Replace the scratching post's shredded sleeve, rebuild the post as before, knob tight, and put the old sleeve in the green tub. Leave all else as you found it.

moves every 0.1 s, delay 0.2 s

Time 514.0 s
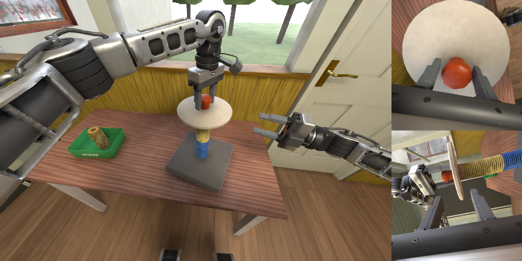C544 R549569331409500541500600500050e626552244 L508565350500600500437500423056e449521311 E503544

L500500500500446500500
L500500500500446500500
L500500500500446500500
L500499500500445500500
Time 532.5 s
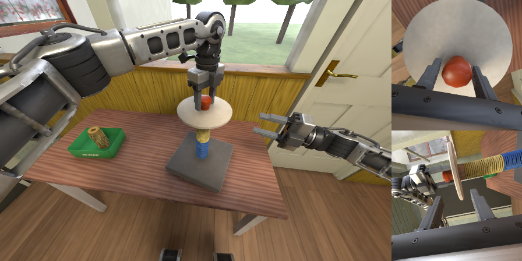C544 R549569331409500541500600500050e626552244 L508566350500600500574500567055e449519310 E503544

L500500500500453501460
L500500500500490500460
L500500500500529500460
L500500499500548500490
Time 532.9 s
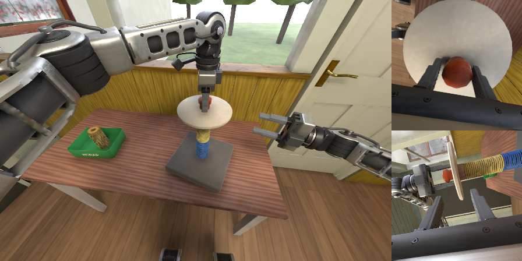C544 R549569331409500541500600500050e626552244 L508566350500600500503500600045e449519310 E503544

L500500499500551500490
L500500499500551500490
L500500499500551500500
L500500499500552500500
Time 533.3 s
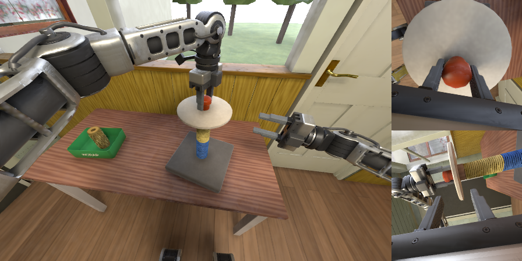C544 R549569331409500541500600500050e626552244 L508566350500600500566500575044e449519310 E503544

L500500499500552500500
L500500499500551500500
L500500499500551500500
L500500499500552500500
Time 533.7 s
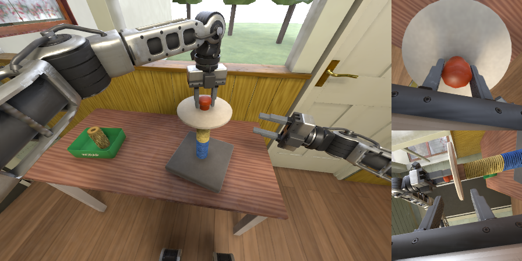C544 R549569331409500541500600500050e626552244 L508566350500600500600500508044e448520310 E503544

L500500499500552500500
L500500499500551500500
L500500499500551500500
L500500499500551500500
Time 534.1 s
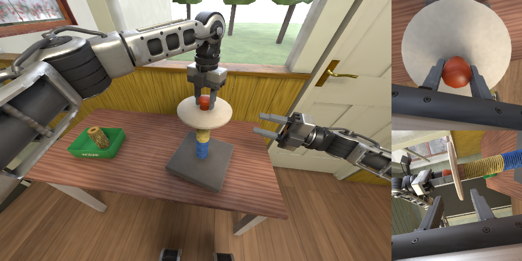C544 R549569331409500541500600500050e626552244 L508566350500600500583500444044e449520310 E503544

L500500499500551500500
L500500499500552500500
L500500499500552500500
L500500499500551500500
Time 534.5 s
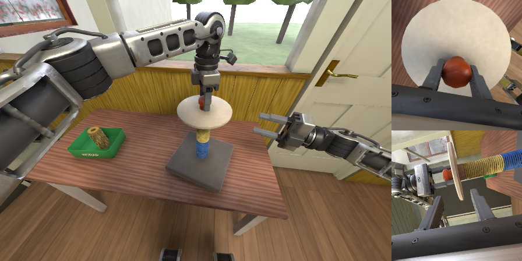C544 R549569331409500541500600500050e626552244 L508566350500600500511500401044e449521310 E503544

L500500499500551500500
L500500499500551500500
L500500499500551500500
L500500499500552500500
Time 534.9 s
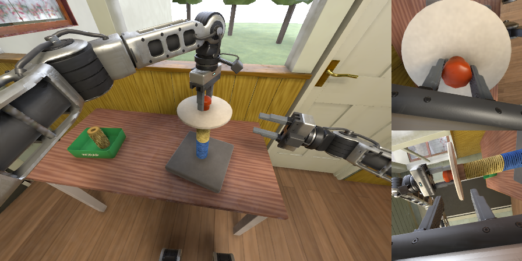C544 R549569331409500541500600500050e626552244 L508566350500600500438500421044e449521310 E503544

L500500499500548500500
L500500499500530500500
L500500499500511500500
hold
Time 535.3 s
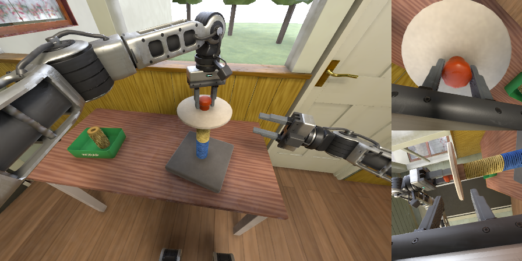C544 R549569331409500541500600500050e626552244 L508566350500600500402500480044e449522311 E503544

hold
L500500499500509500500
L500500499500517500500
L500500499500520500500
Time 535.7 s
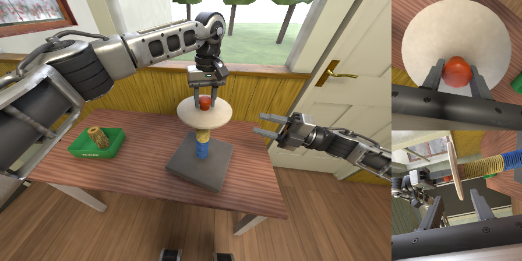C544 R549569331409500541500600500050e626552244 L508566350500600500401500486044e449522311 E503544

L500500499500520500500
L500499499500520500500
L500499499500521500500
L500499499500521500500
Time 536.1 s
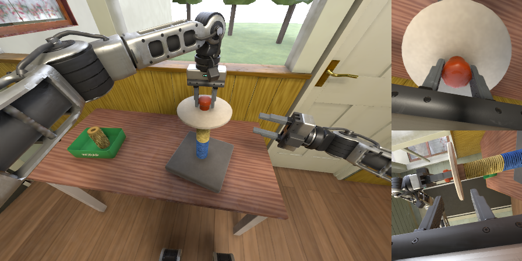C544 R549569331409500541500600500050e626552244 L508566350500600500401500516044e449522311 E503544

L500499499500520500500
L500499499500516500500
L500499499500511500500
L500500500500496500500
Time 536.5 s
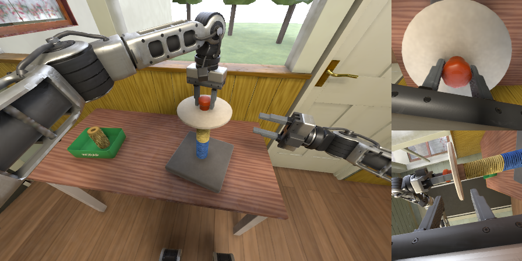C544 R549569331409500541500600500050e626552244 L508566350500600500409500542044e449522311 E503544

hold
hold
hold
hold
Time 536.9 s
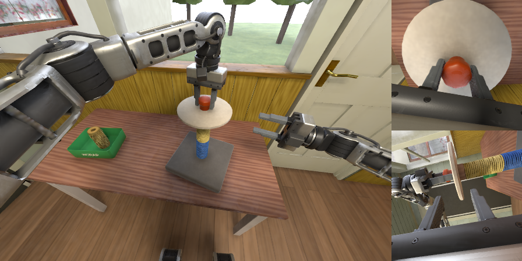C544 R549569331409500541500600500050e626552244 L508566350500600500410500543044e449522311 E503544

L500500500500497500540
hold
hold
hold
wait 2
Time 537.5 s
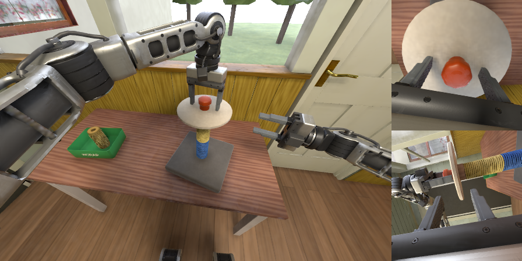C544 R549569331409500541500600500050e626552244 L508566350500600500409500541084e449522311 E503544

L500495500
L500488500
L500477500
L500467499
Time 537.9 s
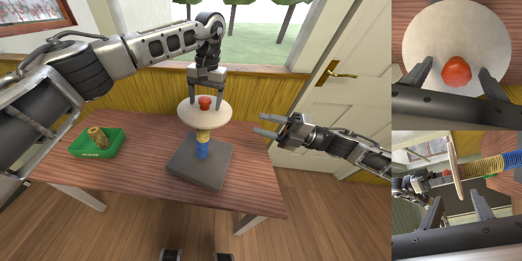C544 R549569331409500541500600500050e626552244 L508566350500600500408500540084e449522311 E503544

L498468496502498499500
L496479491505496497500
L492488487507494494500
L489493483509492492500
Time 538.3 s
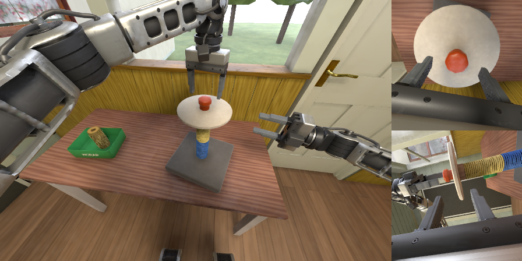C544 R549569331409500541500600500050e626552244 L508553349501600502408500539084e449515310 E503544

L488495479511491492500
L488495477511490491500
L488495478510490491500
L488495479510491492500
